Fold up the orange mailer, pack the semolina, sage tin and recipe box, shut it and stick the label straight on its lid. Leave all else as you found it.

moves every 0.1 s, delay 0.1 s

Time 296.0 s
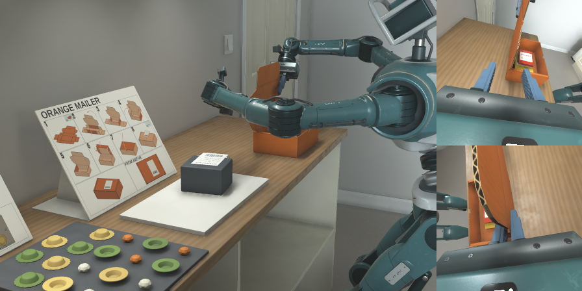C516 R555592762469571437410499543008e646554786 L517590702541534585590500456050e542577601

L495498510e498497514
hold
hold
L501500501
hold
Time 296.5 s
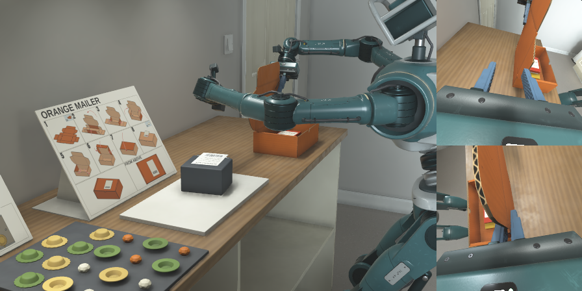C516 R555592762469571436410499543008e646555786 L514589706541534585590501456050e542577604

L501500502500500501500
L504499505501501502500
L509499514501502502500
L514500525
L521500524
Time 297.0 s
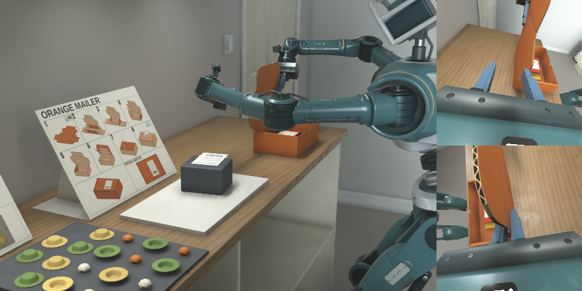C516 R555592762469571437410499543008e646555786 L517589710541534584589503455050e541577608

L526501508
L527501497
L525501497
L523501503
L522501509
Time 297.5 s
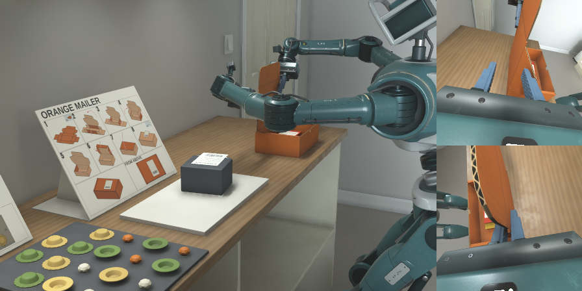C516 R555592762470571436409499542008e646555785 L528589714541534585590503456050e542577602

L520501512
L518501513
L516501513e499494507
L514501515e499494510
L511500518
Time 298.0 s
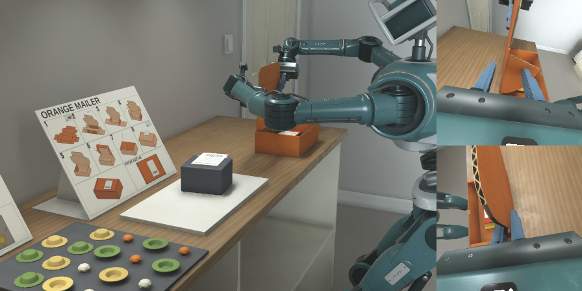C516 R555592762469571436410499543008e646555785 L538590719541534584589503455050e542576603

L509500520
L505500518
L498500513
L495500507500499500460
L497500503500499500460
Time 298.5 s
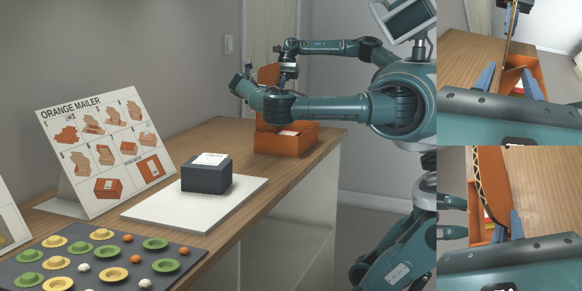C516 R555592762469571436410499543008e646555785 L541589728542534584589503455051e541575610

L498500500500500500460
L499500500500500500463
L499500500
hold
hold
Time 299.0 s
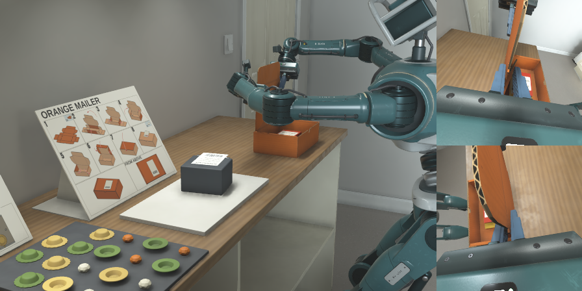C516 R555592762469571436409499543008e646555785 L540589728541534584589503455009e541575611

hold
R498501501500502500516
hold
R499500501500501500500
hold
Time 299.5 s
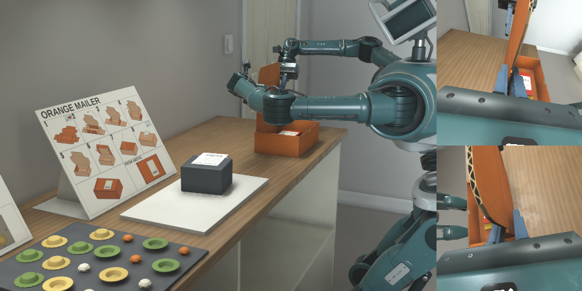C516 R555592762469571437410499543021e646555786 L540589728542534584589503455008e541575611

R503493506
R508482516
R512473524
R513470526
R508470527506501499540
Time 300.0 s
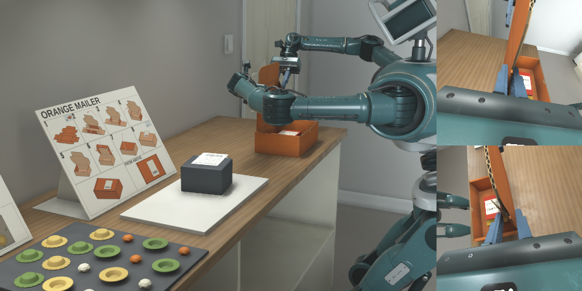C516 R558586768469571437410499544024e648554786 L540589728541534584589503455008e541575611

R499471529518503497540e490472488
R488471523527504496540
R478471510530505496540
R471474497530505496539
R467476486530505497500
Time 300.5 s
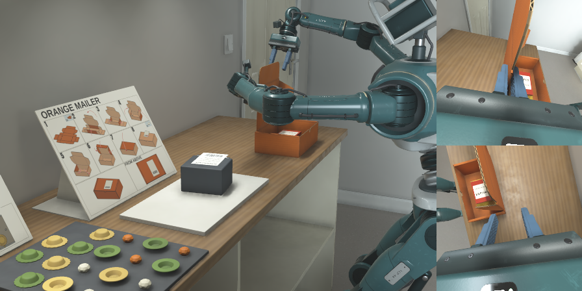C516 R553568780469590470413485547055e639537775 L540589728541534584589503455008e541575611

R467481476529505497500
R471486470526504497500
R474491464519503498500
R476496459
R477499456e478494472
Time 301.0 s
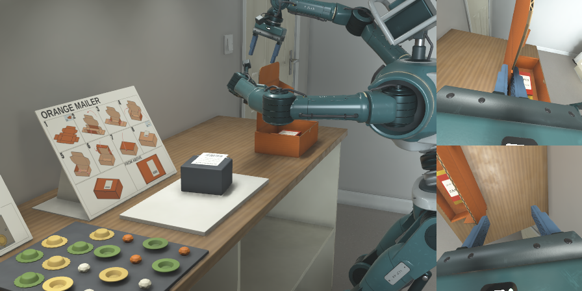C516 R539560766472595512415470543080e627526760 L540589728541534584589503455008e541575611

R478500455500500500500
R483500464
R492501483
hold
hold
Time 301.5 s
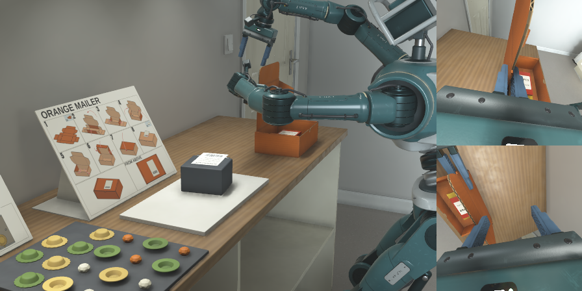C516 R530560747473595514415469543080e618525748 L540589728541534584589503455008e541575611

R500500500
hold
R500499499
hold
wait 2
R515501492500498499500 L505501498503500505500
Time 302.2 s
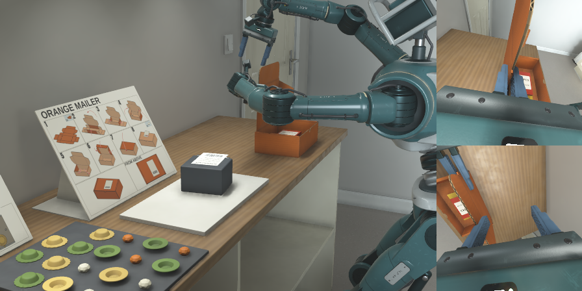C516 R530560747473595514415469543080e618525748 L540589728541534584589503455008e541575611

R529503484499497498500 L509501496505500510500
R533504483 L509502496504500509500
R529509486499499498500 L505501497502500505500
R526515487498499497500 L502501499501500503500
R523520489498500496500e515497508 L501501499501500503500
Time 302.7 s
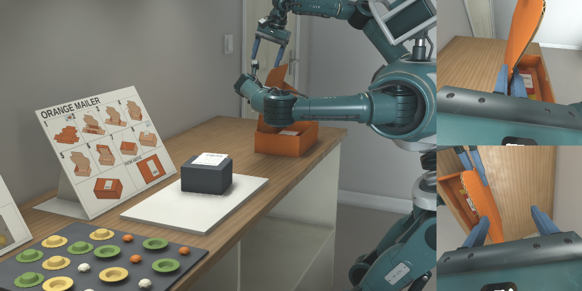C516 R543562741474596513413471541079e629520754 L544590727538534586588515455008e541575607

R520525490498500495500 L502501499502499504500
R517529492497500494500 L504501498503499505500
R513532494497500494500 L505502497504499507500
R510533495497500494500 L507502497504500508500
R510530495498500495500 L509504495505500510500
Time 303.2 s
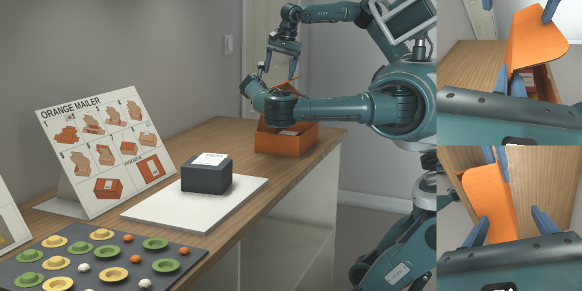C516 R554574736482598508411481541081e634521758 L546590725534534588586525457008e541575604

R509527495498500497500 L511505495506500512500
R508525496499500498500e500503504 L512506494506501513500
R507524497499500498500 L512507494506501513500
R507522497500500500500 L512507494506501513500
R507520497501501502500 L511508494506501513500
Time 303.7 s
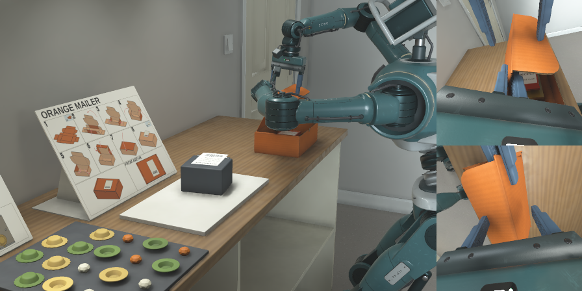C516 R560588732491599504410490541081e633524762 L552593723526531592577550461008e542575597

R506519498 L511509495506501513500
R504518498502500503460 L510509495506500512500
R503515499502500504460 L508507496504501510500
R503510499502500505460 L507505497503501507500
R504507498502500504500 L507504498503501506500
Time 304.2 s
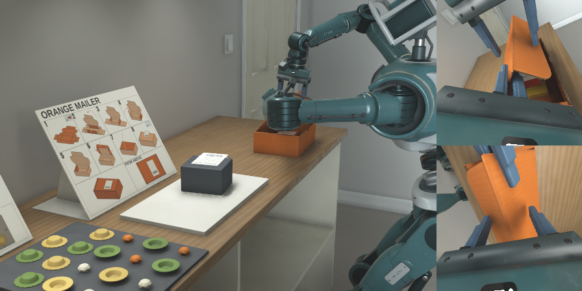C516 R564597731487599506410486541068e635525763 L557597720520527594566568467008e543575594

R504508498502500504500 L507504498502501506500
R503508499502500505500 L507505498502501506500
R505509498502501505500 L506504498503501506500
R505511498504501507500e504502504 L506505498504501507500
R505513498505501509500e504503505 L506507498505500509500
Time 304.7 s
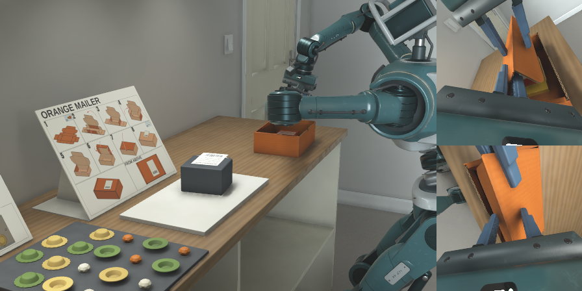C516 R567601729480597509411478540043e638523764 L559600719517525595557576470008e543571594

R505515499505501511500e503504505 L507508498506500511500
R504515499505501511500e501505505 L506508498505500511500
R504515499505501510500e498504503 L506508498505500511500
R503515499505501510500e495506503 L506508498506500511500
R502516500505501510500e492510505 L506509498506501511500
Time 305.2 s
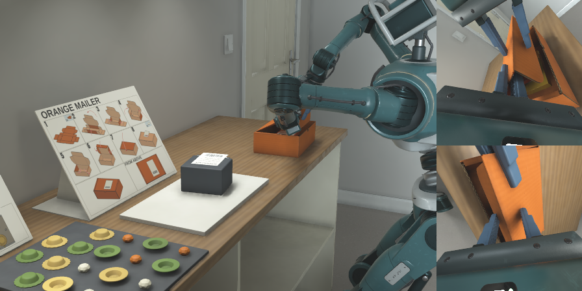C516 R570607728459589519419455537042e639525767 L563606718512518598539589478008e543563599

R502515500505500510500e490510504 L505508498505501510500
R500510501503500506500e492505501 L504504499503501506500
Re496502500
hold
hold
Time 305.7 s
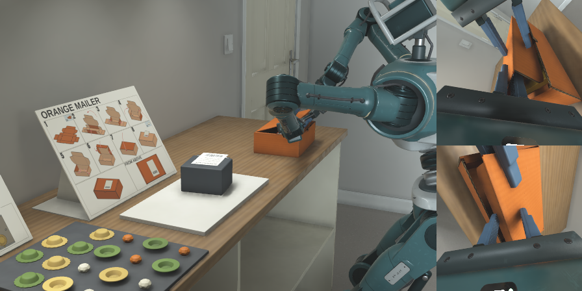C516 R571611727449583523425444534042e637527767 L564609717511515598528594483008e543564600

R502502500497500493539
R506500498494500486500
R508498497492499482500
R508497496491498482500
R509496495492498483500 L500500500501500501500
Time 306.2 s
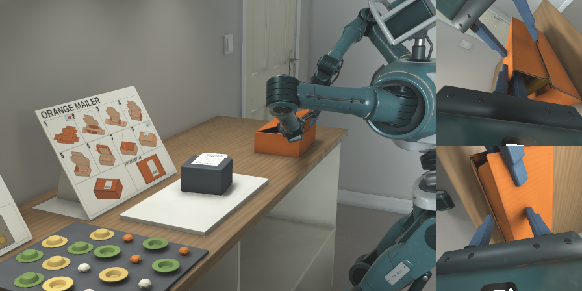C516 R574611726467593515415463537067e638528769 L564609717511514598529594483008e543564600

R509495495493498484500 L500500500501500501515
R506496497495499490500
R502499499
hold
L499500498
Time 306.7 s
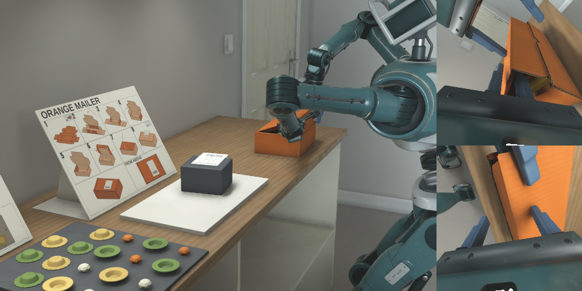C516 R577609725484598506409483538081e638531770 L564609717511514598528595484023e543564600

L498498486
L496496472
L495495465
R501502500 L496495466
R503504499499500498500 L498498480
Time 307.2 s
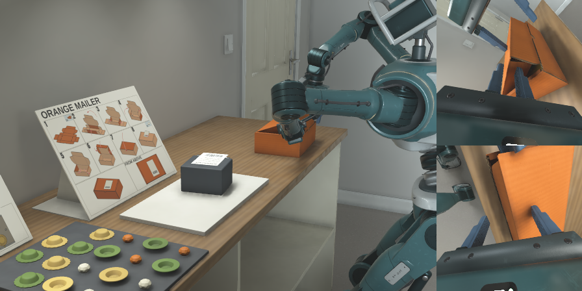C516 R577609725483598507409482538081e638531770 L563607704511514598528595484023e546566583

R505508498498500496500 L499500494
R506511498498500495500
R506510498498500495500
R506511498498500494500
R506514498497500494500
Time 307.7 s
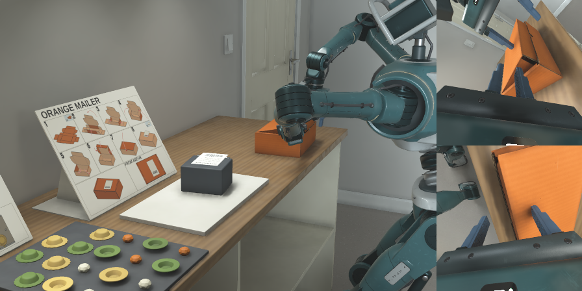C516 R580613724490599504408489538081e636532771 L562607702511514598528595484023e547566581

R504517499498500496500 L500500500
R501516499e493504498
R500511500
hold
hold
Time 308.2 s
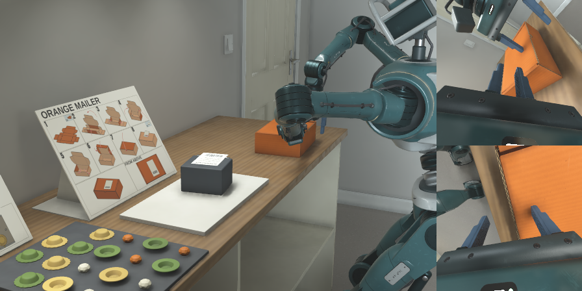C516 R581619723494600502408494538080e633535771 L562607702511514598528595484023e547566581

hold
R500499500 L500498500
R500494500e499493500 L500492500e500491500
R500485500e498484500 L500485500e500483501
R500477500e499478500 L501478500e500477501
R500473500e501476500 L500474500e501476499
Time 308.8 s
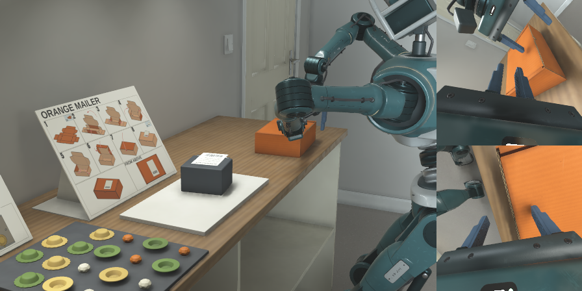C516 R581615723495600502408494538081e633532771 L562602702511514598528595484023e547563581

R500473500e502476500 L500473500e501476499
R500475500e501477500 L500475500e500477499
R500477500e500477500 L500477500e500477500
R499477500e499478499 L500478500e500477500
R499479500e499479499 L500479500e500479501
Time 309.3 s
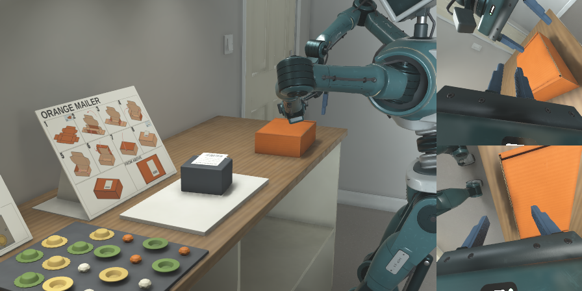C516 R581600723495600502408495538081e633517771 L562587702511514598528595484023e547547581

R500483500e498480500 L500483500e499481501
R501490500e497485500 L500490500e499486502
hold
R500500500
hold
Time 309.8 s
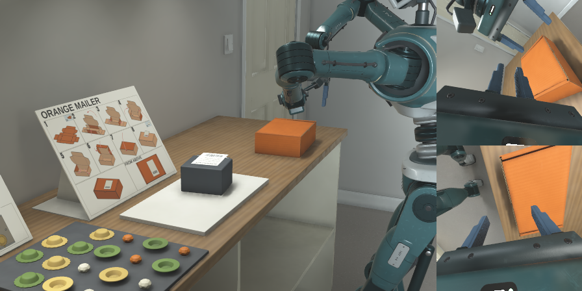C516 R581595723495600502408495538081e633511771 L562583702511514598528595484023e547542581

hold
hold
R500494500500500500460 L500480514509499490513
R502490502500500500460 L500462526519497481500
R513492510500500500460 L498456528523497477500e491516524
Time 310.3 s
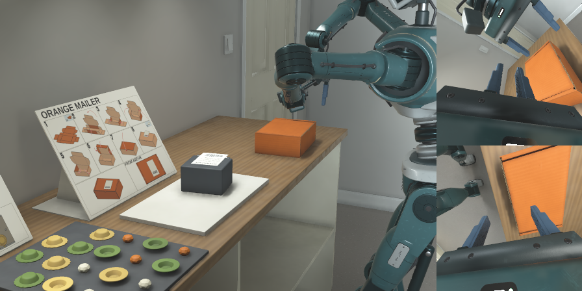C516 R581593723495600502408494538074e633510771 L562577706511503599537593493029e546543583

R525497518500500500460 L495456522524497476500e492518524
R531500523500500500460 L491456516524498476500e495520521
R531500523500500499460e538514521 L488459511523498476500e496520520
R531500523500500499460e540522522 L484463506523498476500e498520519
R529501521500500499467e539525520 L480466501523497476500e500521518
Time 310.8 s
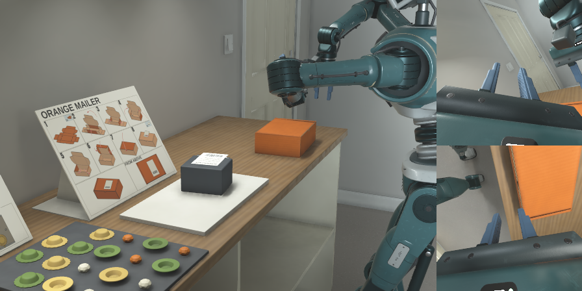C516 R596592735495600502408495538024e653516782 L557552715496455589574558533036e543555597

R518501513 L477469496523497476500e500520516
R506500504 L474474492523497476500
R500499500 L469479487524496477500
L467484483524496477500
L467490480524496477500e504521510
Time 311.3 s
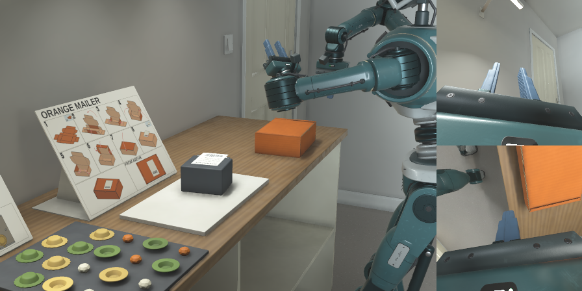C516 R600592739495600502408495538000e659520785 L543540711469431565585509551036e543564603

L465496476524495478500e505520510
L463502472524494479500e506521508
L462508469524493478500e507522507
L464516467524491479500e508523507
L466523464524490479500e509523506
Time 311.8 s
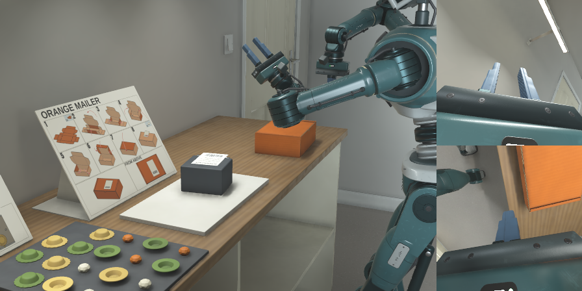C516 R601592739496600502408495538000e659520785 L524540696435429527572453550036e546575608

L468530461524489480500e510524504
R500500500 L471534460523488481500e512525502
L476539460522487482500e519534502
L480543460521486483500e527542503
L486546460519485484500e533545504
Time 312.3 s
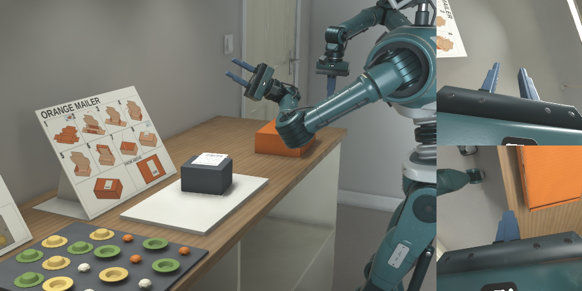C516 R601592739496600502408495538000e659520785 L509558675413454484539414532036e552589609

L491546461517485485500e536542506
L496548462516484486500e540539509
L501549463516484487500e542536512
L505549464514483488500e544532514
L508546467512484490500e542525515
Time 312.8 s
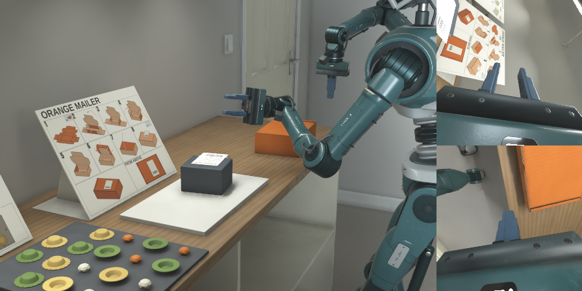C516 R601592739496600502408495538000e659520785 L506584654415488449509401508036e572611613

L506529479507490493500e528514511
L503510493
L500500500500499500500
hold
L500499501
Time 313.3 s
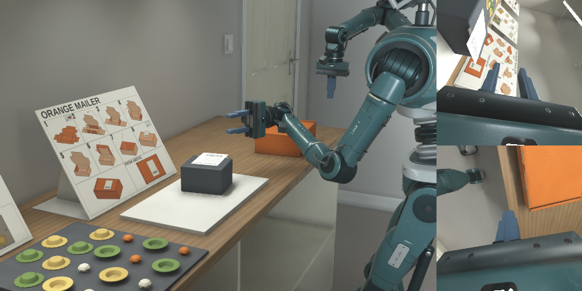C516 R601592739496600502408495538000e659520785 L508594646422499438500400500036e584618618

L500504500
L500523499e515507502
L498543498e521510500
L492547494
L485540488
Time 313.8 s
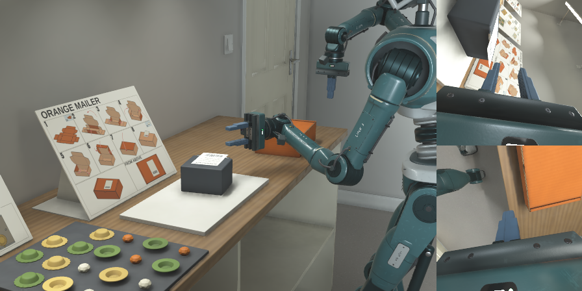C516 R601592739496600502408495538000e659520785 L507606646422499438500400500036e589621618

L484524487
L487508489
L488500491
L489499492
L493500495
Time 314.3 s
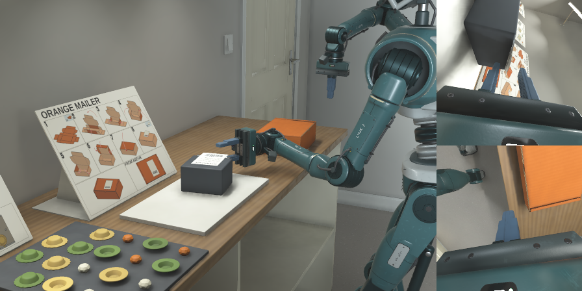C516 R601592739496600502408495538000e659520785 L500614640422499438501400500036e588621615

hold
hold
L500500500500500500465
L500500500
hold
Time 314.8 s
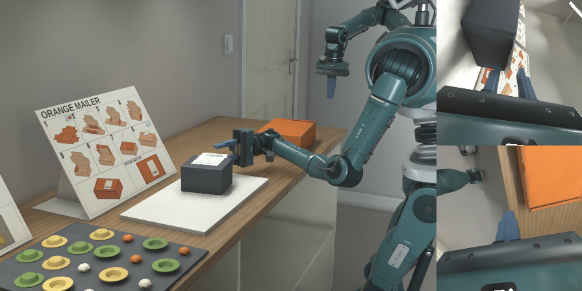C516 R601592739496600502408495538000e659520785 L499614639422499438501400500022e588620614

hold
hold
hold
hold
hold
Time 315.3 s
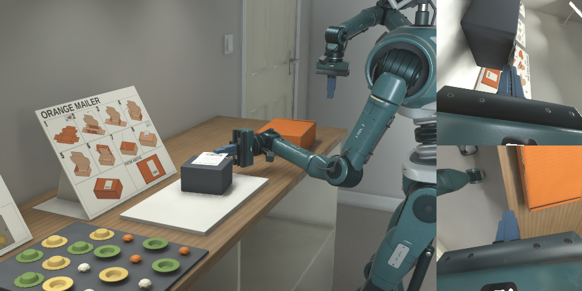C516 R601592739496600502408495538000e659520785 L499614639422499438500400500000e588620614

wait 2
R513500510 L502491507
R524500518e536526511 L504483512
R519500514 L506477514
R507501505 L504476510
L500476506
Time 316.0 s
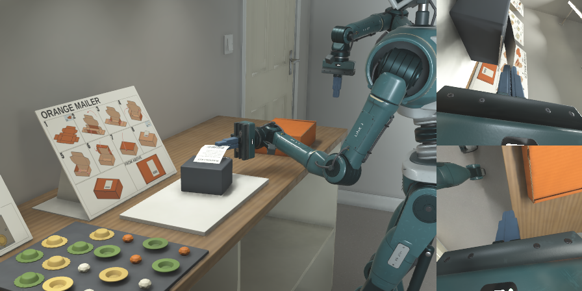C516 R607592744495600502408495538000e669527788 L500607644422499438501400500000e586619618

L500476508501501500500
L502478525502508502500
L504482543502516504500
L507485552503520505500
L509485554503520504500
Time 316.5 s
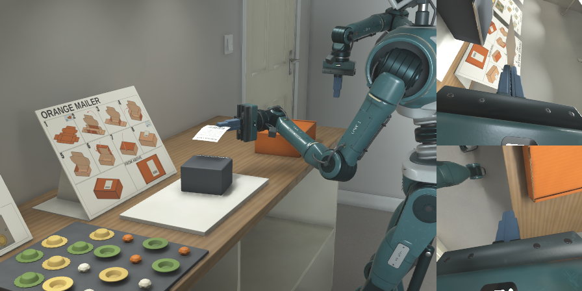C516 R607592744496600502408495538000e669527788 L501595657413498451504400497000e585618623

L512485554502520504500e499498508
L516486552502520504500e499498506
L520489551502521503500
L523490550501521503500
L526492548501520503500
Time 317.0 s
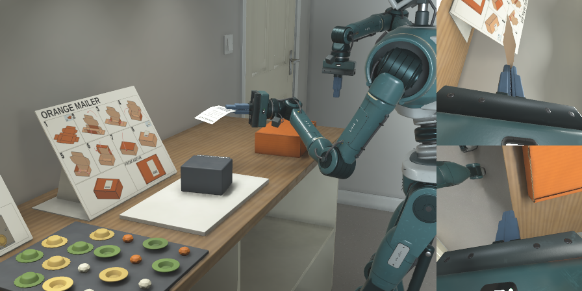C516 R607592744496600502408495538000e669527788 L508589683402494482508401491000e586618626

L529493547501520502500
L532495546500521502500
L535497545499521502500e502501500
L538500542499521502500e501501499
L540501539499521501500e502501498
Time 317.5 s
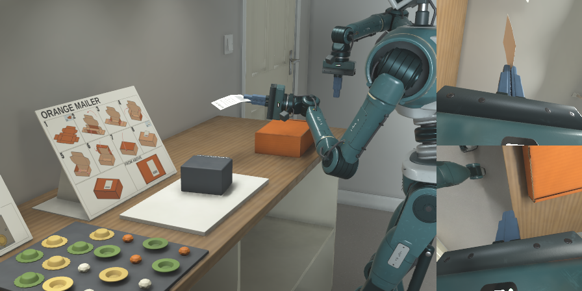C516 R607592744496600502408495538000e669527788 L526585711403489524508401488000e588618628

L543504536498521500500
L544507533497520500500
L546510530497520500500
L548512526496521500500
L549515522495521500500
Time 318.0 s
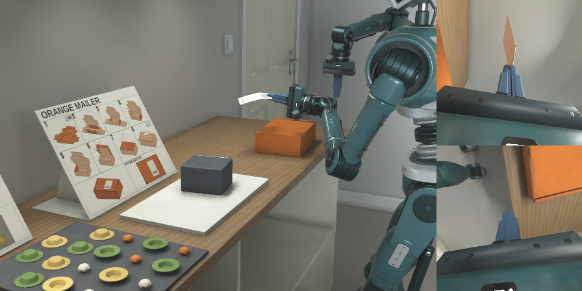C516 R607592744496600502408495538000e669527788 L550589729419491558504401490000e591620627

L550519518495520499500e498502491
L550521514494519499500
L546521510494518499500
L529514505496511499500
hold
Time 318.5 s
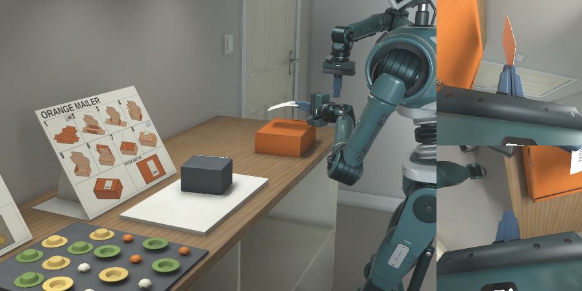C516 R607592744496600502408495538000e669527788 L574598737442498581501400498000e591621623

hold
L499500501500501500500
hold
hold
L499506501
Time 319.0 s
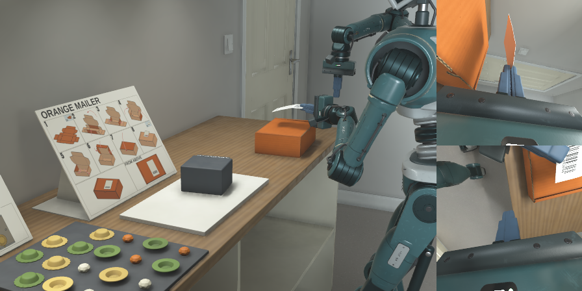C516 R607592744496600502408495538000e669527788 L576600738445500584500400500000e590621622

R497500501 L498513501
R481502506 L498516502
R464504511 L498516502
R456505514500499499500 L497516502
R455505514499499499500 L497514502
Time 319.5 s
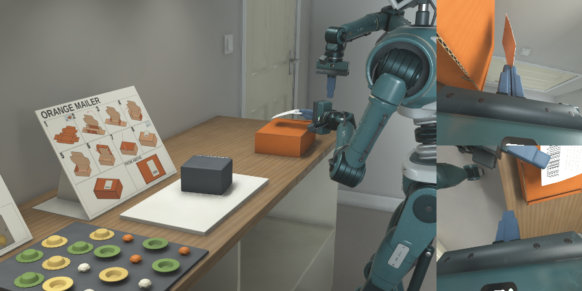C516 R599593746496600502408495538000e663525787 L575605739445500584500400500000e592622621

R455506513499500499500e463495492 L499509501
R456506513500500499500e463495490
R455506513
R455506512500500499500
R456509505
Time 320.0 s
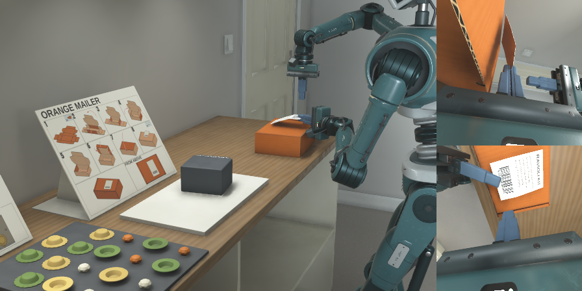C516 R575596753498600501407498537000e643524782 L575610739445500584500400500000e593622620

R458514496
R466519483500499500500
R475520475
R486514481500500500500
hold
